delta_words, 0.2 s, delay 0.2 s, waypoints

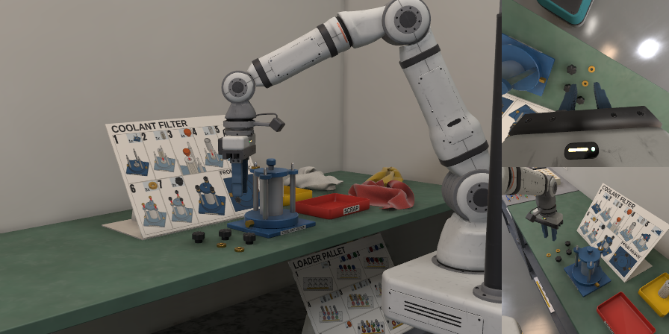R -26 266 1365, 0 100 -1, -24 -1 -97, 32. Camera 401, 0 16 99, 100 1 0

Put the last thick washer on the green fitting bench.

R right 13 up 61 away 87 cw 15
